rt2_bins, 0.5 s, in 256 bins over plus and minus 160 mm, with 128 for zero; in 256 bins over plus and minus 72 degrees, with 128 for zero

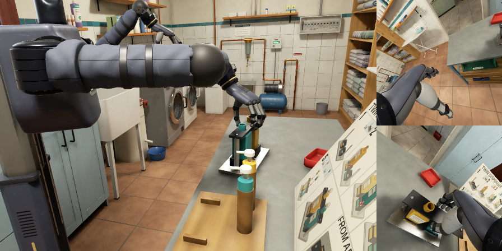R 600 -59 136, -1 -2 -100, 75 -66 1, 46, tips 14 17 125, 21 77 126, 3 78 126, -13 78 122, -28 74 109. L 418 446 346, 0 0 -100, -100 0 0, 96, tips 15 12 123, 21 -106 124, 4 -106 125, -13 -107 122, -28 -104 102. Base. Camera 250 -839 425, 18 93 -32, 98 -21 -5

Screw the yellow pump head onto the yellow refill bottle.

0 127 127 140 128 128 128 126 128 129 128 127 127 128 129 126 128 128 127 128 128 129 128 128 128 128 128 128 128 0 128 128 128 128 128 128 128 128 128 128 128 128 128 128 128 128 128 128
